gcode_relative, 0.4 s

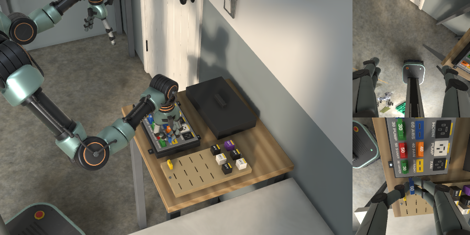R 467 -436 77, 6 -2 -100, 89 -45 7, 2, tips 0 -9 144, 12 10 146, -12 10 146. L 618 70 195, 0 0 -100, 0 -100 0, 126, tips 0 75 145, 12 -74 147, -12 -74 147. Base. Camera -318 -1155 1243, 53 46 -71, 66 -75 1

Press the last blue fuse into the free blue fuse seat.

T1 G91 G1 X49.4 Y67.1 Z-0.6 A-0.6 B-0.6 C0.0 S0.0
